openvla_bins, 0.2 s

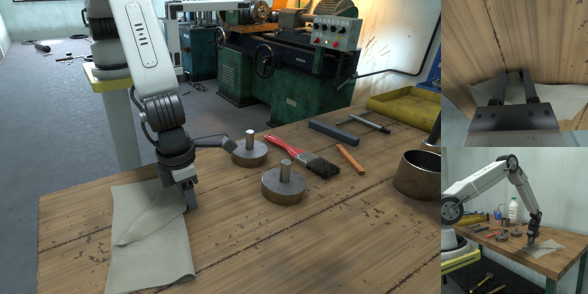R -63 98 544, 14 82 56, 39 47 -79, 29. Camera 379, -1 -86 -52

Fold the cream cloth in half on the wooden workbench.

127 127 130 128 128 128 70
